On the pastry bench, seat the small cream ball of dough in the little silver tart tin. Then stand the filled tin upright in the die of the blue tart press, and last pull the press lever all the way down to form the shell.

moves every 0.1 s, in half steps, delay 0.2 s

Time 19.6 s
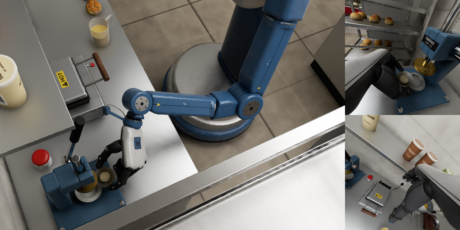C564 R446699447500600501411501455136t521485675i530648677m506649678r482650673l460647646e462674568 L470823347440571463448501586042t521479677i521391678m509438597r486442586l469443578e593817425

L466508481
L481518490
L492520497
L498516502
hold
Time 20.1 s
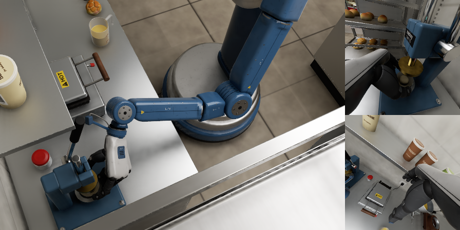C564 R446699447500600501411501455136t521485675i530648677m506649678r482650673l460647646e462674568 L460826341440571463448501585042t521479677i521391678m509438597r486442586l469443578e586814424

L502500504
hold
hold
Lt500497500i500503500
L504496502t500499500i500501500
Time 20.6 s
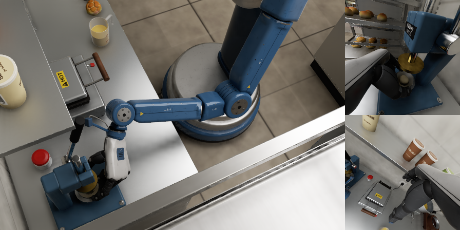C564 R446699447500600501411501455136t521485675i530648677m506649678r482650673l460647646e462674568 L460828341440571463448501586042t521479677i521391678m509438597r486442586l469443578e586814425

Lt500501500i500499500
hold
Lt500501500i500499500
Lt500501500i500499500
Lt500503500i500497500
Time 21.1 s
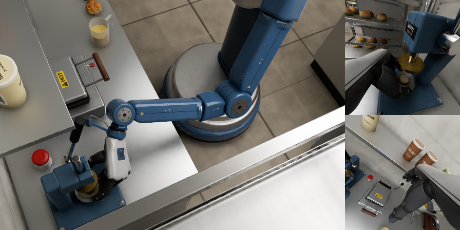C564 R446699447500600501411501455136t521485675i530648677m506649678r482650673l460647646e462674568 L460828341440571463448501586044t521480677i521390678m509438597r486442586l469443578e586814424

L502494504t500506500i500493500m500500503r500500502l500500502
L511488511t500506500i500492500m500500505r500500503l501501503
L522482518m500500506l501502504
L538476526t500501500m500500504r500500503l501501503
L549470533m500500503r500500503l500500503e536512499
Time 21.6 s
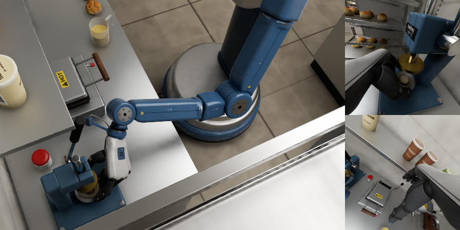C564 R446699447500600501411501455136t521485675i530648677m506649678r482650673l460647646e462674568 L463827343440571463448501585055t521486677i521382678m509439602r486442589l470445581e588815425

L559470540r499500503e544512500
L561470540l500500502e544512502
L553474535r500501502e538510504
L543480530e528508503
L532486523
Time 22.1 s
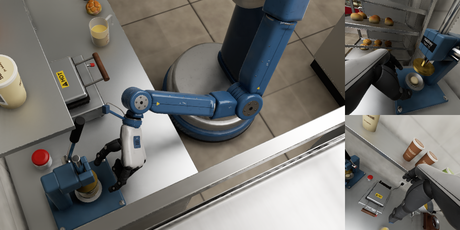C564 R446699447500600501411501455136t521485675i530648677m506649678r482650673l460647646e462674568 L476820351440571462448501585055t521486677i521381678m509439605r486442593l469445585e601819426

L523488516
L511492509
hold
hold
hold
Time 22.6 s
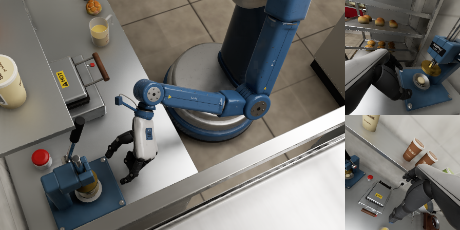C564 R446699447500600501411501455136t521485675i530648677m506649678r482650673l460647646e462675567 L483818355440571463448501586055t521486677i521381678m509439605r486443594l470445585e606820426

Lt500503500i502495500m499500506
L502496502t500512501i505485501m498495529
Lt500522500i507478500m498465559
Lt501522499i508481500m500433561
Lt501516497i507487498m502422537
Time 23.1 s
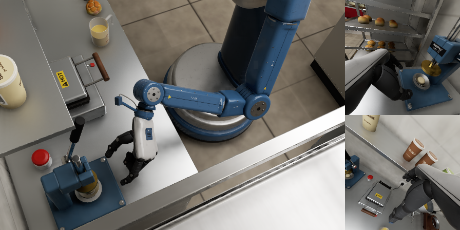C564 R446699447500600501411501455136t521485675i530648677m506649678r482650673l460647646e462674568 L483818355440571463448501586080t521499678i526365679m507431641r486443594l470445585e606820426

Li505493498m502454510
Li503496499m501477500
Lm500492500
hold
hold
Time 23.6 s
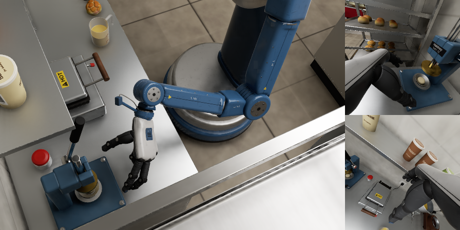C564 R446699447500600501411501455136t521485675i530648677m506649678r482650673l460647646e462674568 L483818355440571463448501586136t522515675i534351677m509354678r486443594l470445585e606820426

hold
hold
hold
hold
L504484502496506498500t499492502i500505501m500502500
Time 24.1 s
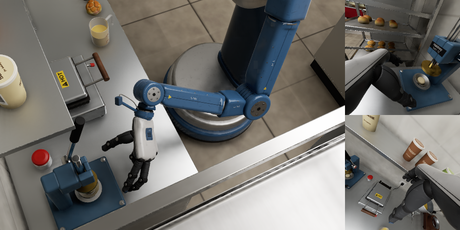C564 R446699447500600501411501455136t521485675i530648677m506649678r482650673l460647646e462675568 L483818355440571463448501586136t522515675i534351677m509351678r486443594l470445585e606820426

L506468503493512493500t500488502i500509501m500505500
L508450503489518491500t500486502i500510501m500508500
L510440503485522489500t500488500i500510500m500510500e526472454
L510432501483526488500t500490500i500510500m500511500e535466447
L510428501483530486500t500490500i500510500m500511500e535462447
